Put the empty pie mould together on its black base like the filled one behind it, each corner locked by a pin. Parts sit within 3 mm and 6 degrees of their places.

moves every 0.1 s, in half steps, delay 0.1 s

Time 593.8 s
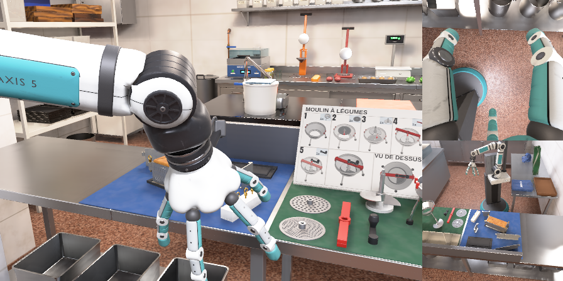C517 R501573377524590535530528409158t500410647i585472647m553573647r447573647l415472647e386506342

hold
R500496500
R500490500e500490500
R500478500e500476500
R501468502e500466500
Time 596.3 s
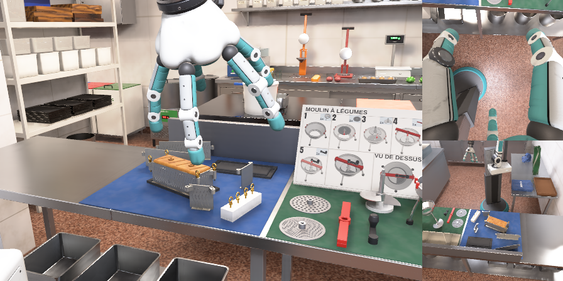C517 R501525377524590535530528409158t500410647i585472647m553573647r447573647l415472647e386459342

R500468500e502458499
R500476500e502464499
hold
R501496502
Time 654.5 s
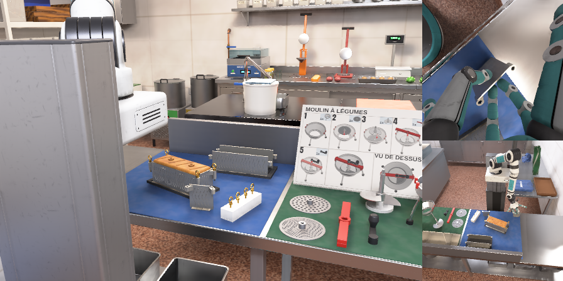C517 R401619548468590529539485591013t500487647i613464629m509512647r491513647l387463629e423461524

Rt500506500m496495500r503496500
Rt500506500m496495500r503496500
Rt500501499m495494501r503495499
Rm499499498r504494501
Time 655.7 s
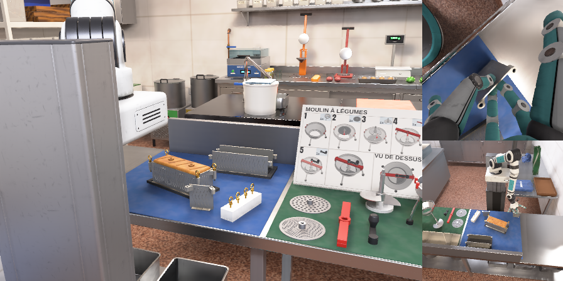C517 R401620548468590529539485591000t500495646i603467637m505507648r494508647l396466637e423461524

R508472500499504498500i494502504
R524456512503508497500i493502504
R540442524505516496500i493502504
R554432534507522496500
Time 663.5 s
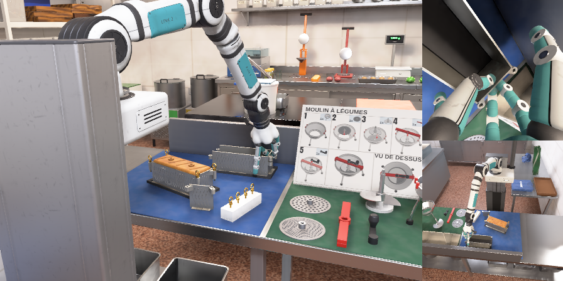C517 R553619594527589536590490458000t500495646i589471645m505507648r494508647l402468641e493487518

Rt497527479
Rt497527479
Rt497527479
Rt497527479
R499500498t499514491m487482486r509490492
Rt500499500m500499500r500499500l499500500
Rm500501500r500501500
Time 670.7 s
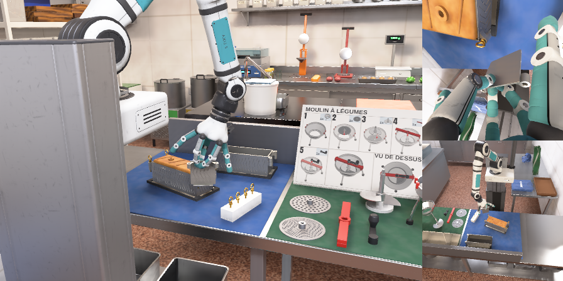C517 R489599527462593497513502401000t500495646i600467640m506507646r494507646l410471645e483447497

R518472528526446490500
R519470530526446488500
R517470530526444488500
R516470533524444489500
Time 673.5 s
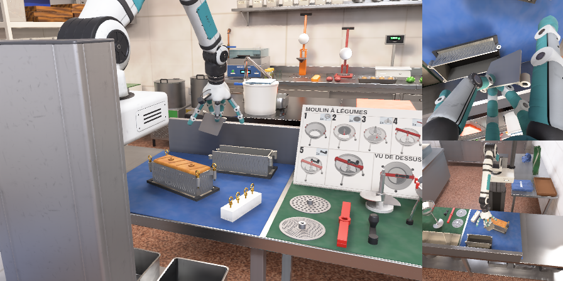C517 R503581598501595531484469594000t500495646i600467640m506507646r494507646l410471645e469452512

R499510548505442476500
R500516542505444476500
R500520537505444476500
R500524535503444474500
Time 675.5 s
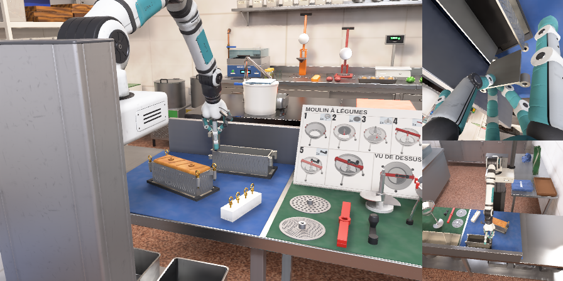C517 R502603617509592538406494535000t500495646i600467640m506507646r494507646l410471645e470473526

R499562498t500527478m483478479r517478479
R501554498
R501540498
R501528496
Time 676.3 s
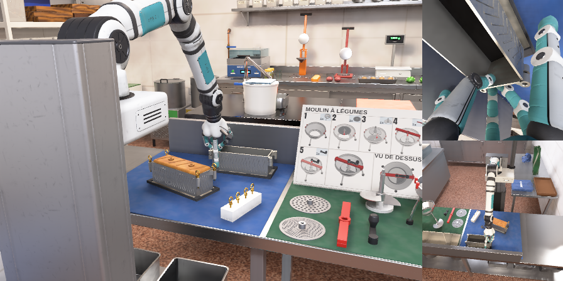C517 R502619617507592539407493535000t500495646i600467640m506507646r495507646l410471645e472485530

R501500496
R501498496
hold
hold
hold
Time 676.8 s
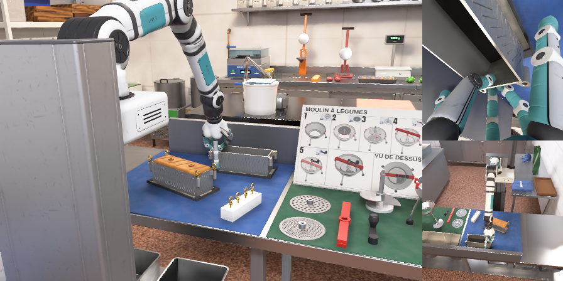C517 R502619617507592539407492535000t500495646i600467640m506507646r495507646l410471645e472485530

R501498498
R503498497
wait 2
Rt500521484m487483485r513483485
Rt500508496m495494496r505494496
Rt500499500m500501500r500501500
hold
Rt500500499m500500499r500500499
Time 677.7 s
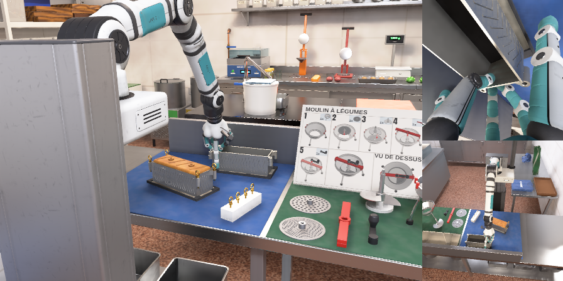C517 R503619617507592539407492535004t500493647i600467640m507509647r493509647l410471645e472485530

Rt500500499m500500499r500500499
Rt500497499m501501499r499501499
Rt500491500i504499497m503504500r497504500l492497496
Rt500488500i506498495m505507500r495507500l487496492
Rt500487500i509497492m507509500r493509500l487496492
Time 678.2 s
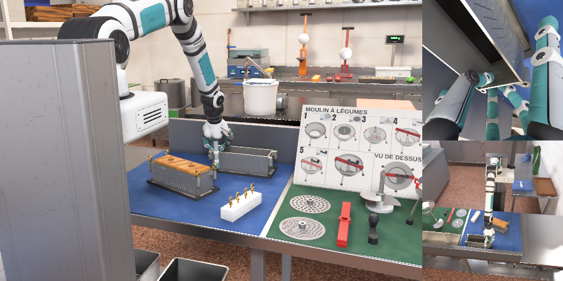C517 R503619617507592539407492535012t500487646i602467639m509512646r491512646l406470643e473485530

Rt500492500m505507500r495507500l487496491
Rt500496501i507498494m502503501r498503501l490496492
Rl492497493
hold
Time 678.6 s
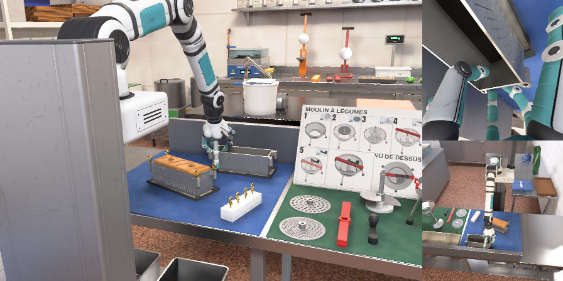C517 R503619617507592539407492535031t500477646i611464631m514519647r486519647l392465633e473485530

R499494498l497499497
R501484498
R503468497501500498500
R512444490503502495500
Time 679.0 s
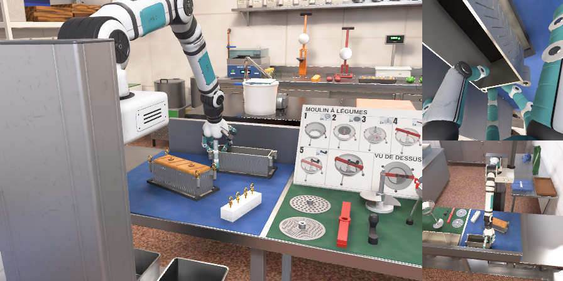C517 R503617617507592539407493535030t500476647i612464630m514519647r486519647l388464629e472483529

R517430479504502493500
R524442445502504491500
R524470412500508492500
R523488393498508492500
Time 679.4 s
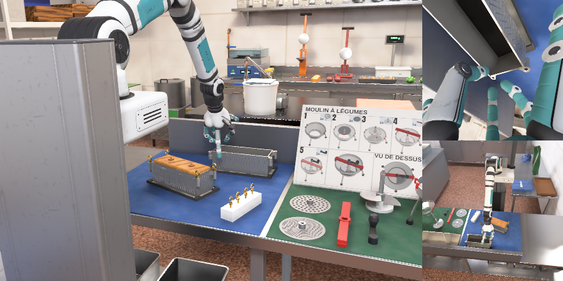C517 R507605609513591540407497537030t500476647i612464630m514519647r486519647l388463629e472469523

R522496388496508495500
R522500388496508495500
R522500388496510495500
R523498385496510495500
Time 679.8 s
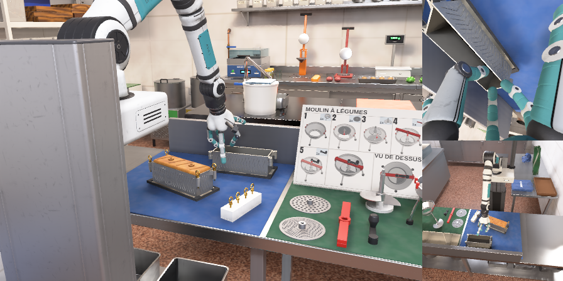C517 R511605586520591537410502543030t500476647i612464630m514519647r486519647l388463629e475459516

R525498385498510494500
R523498385500510494500
R521498386501512496500
R517496387501514498500
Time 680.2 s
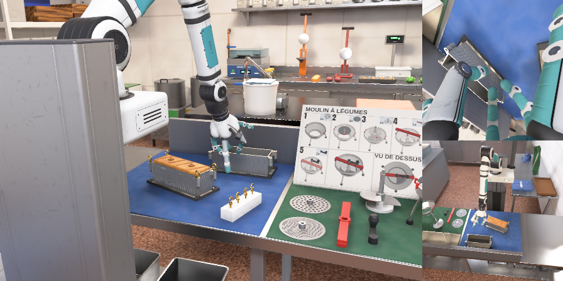C517 R516604563526590535413506549030t500476647i612464630m514519647r486519647l388463629e479453507

R515496387504516499500
R513494386507516502500
R511494387509518504500
R505502388510520505500
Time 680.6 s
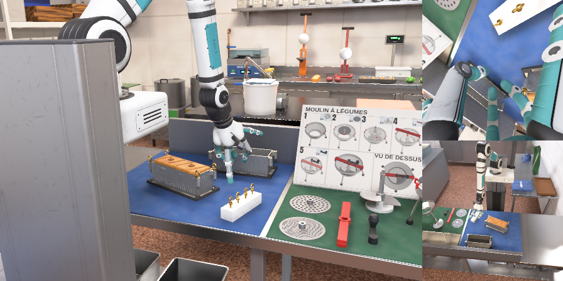C517 R519603539530589536419503559030t500476647i612464630m514519647r486519647l388463629e485448497

R501514394511520509500
R493536410512520513500
R486552431508516514500
R487548454505510511500
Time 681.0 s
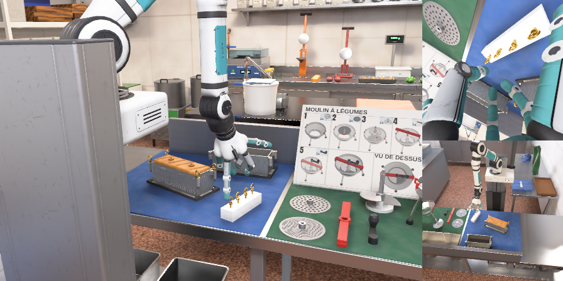C517 R518609518528588539429492570030t500476647i612464630m514519647r486519647l388463629e497454490

R492530473502506508500
R496514487
hold
R498498499
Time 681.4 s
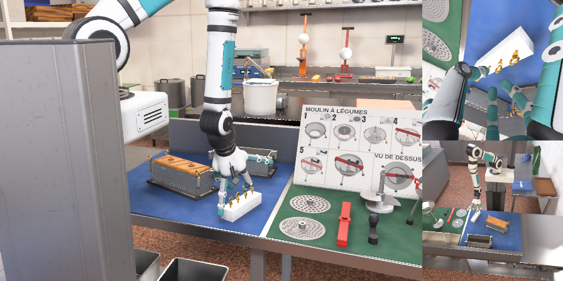C517 R517615514525588539432487572030t500476647i612464630m514519647r486519647l388463629e501457489

hold
hold
R499498498
R499506498t500504500m497496500r503496500
R498522499t500505500m496495500r504495500
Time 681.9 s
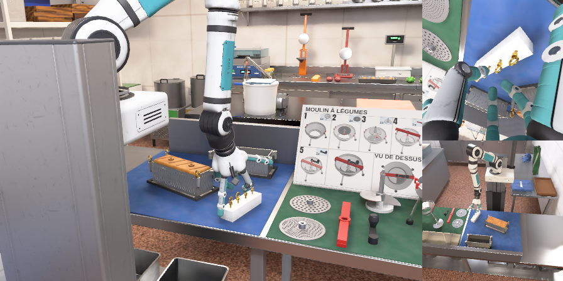C517 R517614514526588539432488572030t500477647i612464630m514519647r487519647l388463629e501458489

R498532499500502500500t500506499m496495499r504495499
R498530499t500506500m496494499r504495499
R497522497t500505500m496495499r503495499
Rt500505500m497496500r503496500
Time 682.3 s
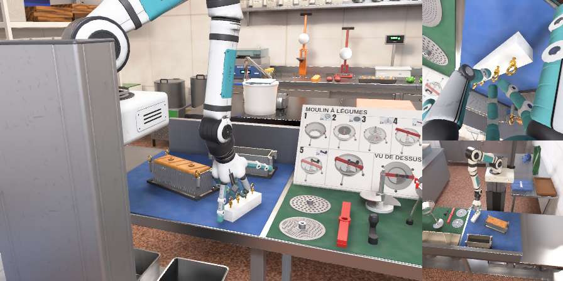C517 R517621514526588539433487573015t500484647i612464630m509512647r491513647l388463629e505464491

Rt500505500m497496500r503496500
Rt500505500m497496500r503496500
Rt500505500m496495500r503495500
Rt500505500m495494502r505494502
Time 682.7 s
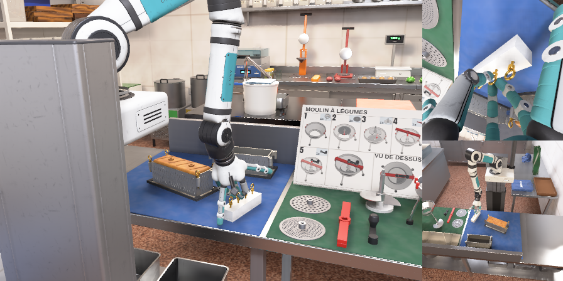C517 R517621513526588539433488573005t500490647i612464630m507508648r493509647l388463629e505464491

Rt500506496m494492498r506494497
Rt500517488i496501504m489486486r511486486l503501503
Rt500526478i494502505m483478475r517478476l505502504
Rt500529476i494502505m482477473r518478476l506502505
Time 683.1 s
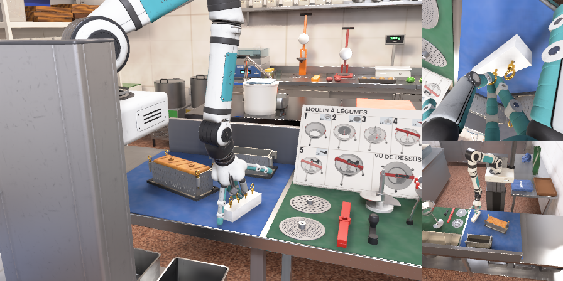C517 R516621513526588539433487573001t500492646i611464631m505506650r494506648l389464630e505464491

Rt500526478i494502505m483477475r517478478l506502505
Rt500524480i494502505r516477478l506502505
Rt500524481i494502505l506502504
Ri494502504m483475477l506502504
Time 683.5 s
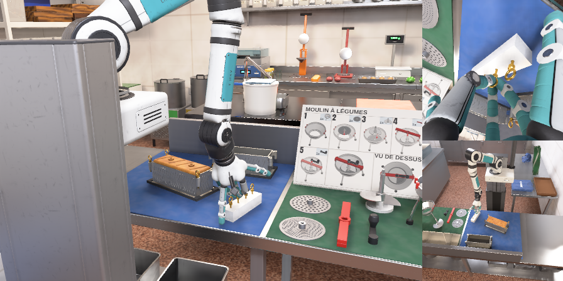C517 R517622514526588539433487573000t500495644i603467637m505508648r494508647l396466636e505465491

Ri497501502l506502504
R498498499l506502504
Ri497501502l507502504
Rr516476478l507502504
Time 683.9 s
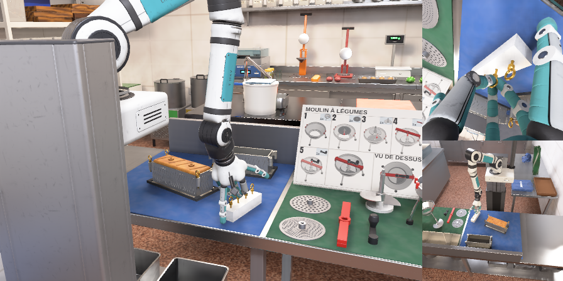C517 R517621514526588539433487573000t500495644i599468640m505508648r494508647l403469641e505465491

Rl506502503
hold
R498496499
R497484497
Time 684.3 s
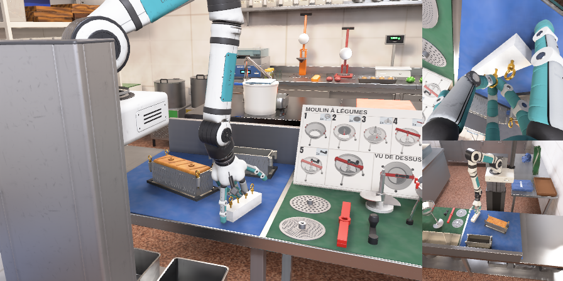C517 R516621514526588539433487573000t500495644i596469642m505508648r494508647l410471644e505464491

R497468497
R492444500499504504500m484476478
R484422509498508509500
R476408526499512511500
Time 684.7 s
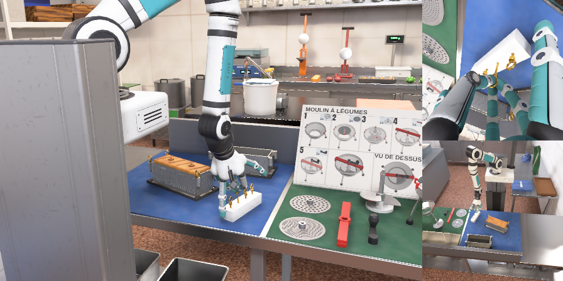C517 R515613514525589538434486574000t500495644i596469642m505508648r494508647l410471645e497453489

R472408546501512512500
R464424564499510513500
R456446577496508514500
R448474588491508513500
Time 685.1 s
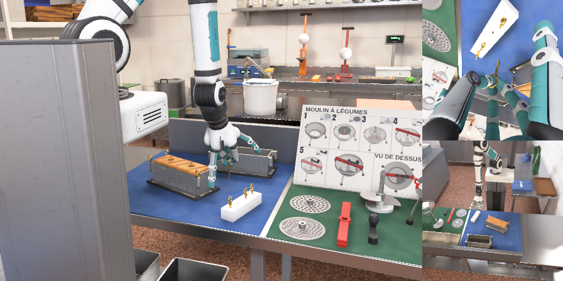C517 R508596525520591536442482580000t500495644i596469642m505508648r494508647l410471645e478438489

R444498589487510514500
R455510575487510512500
R471508558490510507500
R478506548493510504500
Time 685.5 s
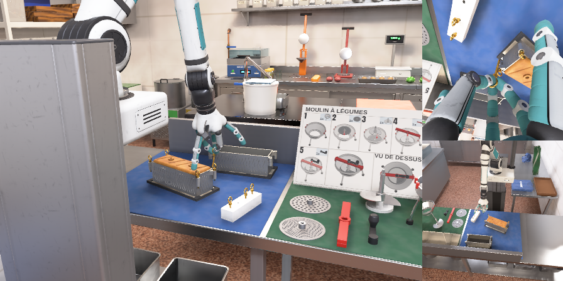C517 R499595542514596526450485585000t500495644i596469642m505508648r494508647l410471645e470440498

R477506550493512504500
R474506570490520501500
R475504595489528497500r516475477
R481500607492536494500
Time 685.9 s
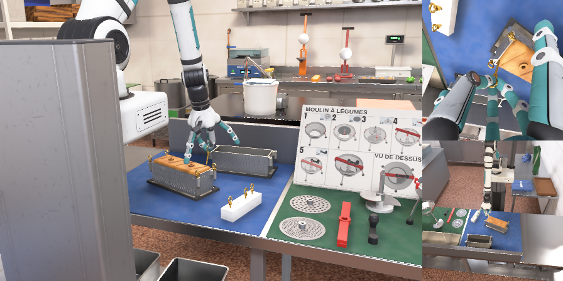C517 R494596556516597517461490591000t500495644i596469642m505508648r494508647l410471645e464444507

R488496610495540491500
R494492610498542486500
R501488610502542485500
R506486608508544483500
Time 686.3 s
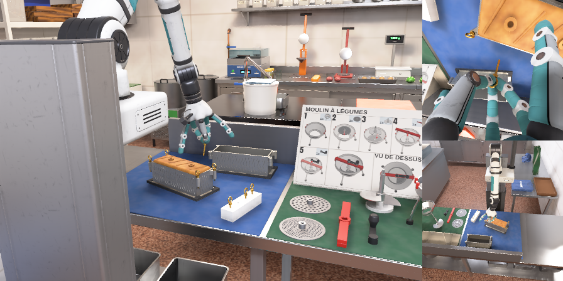C517 R492596580527596507489496599000t500495644i596469642m505508648r494508647l410471645e458454519

R510486605511544480500
R509502595511544480500m484477479
R508520579511540480500
R508530550508528485500
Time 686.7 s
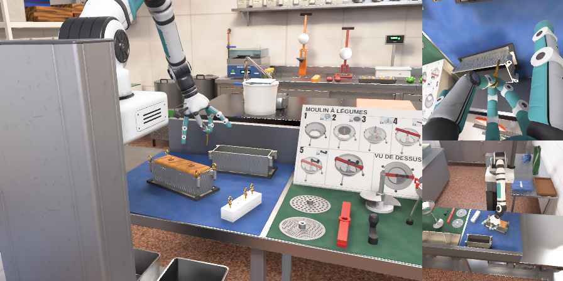C517 R494595601541591502520489597000t500495644i596469642m505508648r494508647l410471645e454469529

R506526521504516493500
R503514503
R501504498502502499500
hold
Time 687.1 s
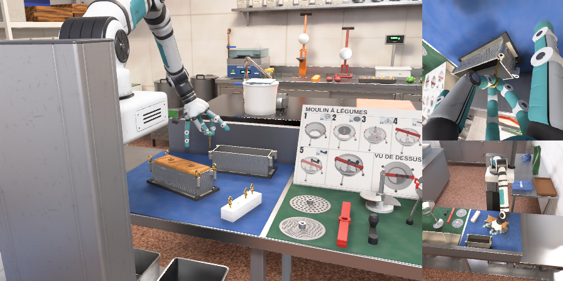C517 R495600606546589499530485594000t500495644i596469642m505508648r494508647l410471645e453475532

hold
hold
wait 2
R503498495
hold
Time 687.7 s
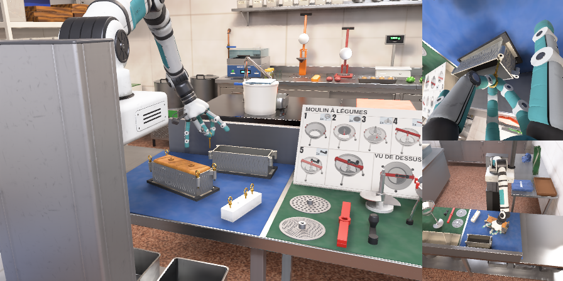C517 R495600606546589499530485594000t500495644i596469642m505508648r494508647l410471645e453475532

hold
Rm485477480r516474476
hold
R501500498500498500500
R501504498502496499500
R501508496504492499500
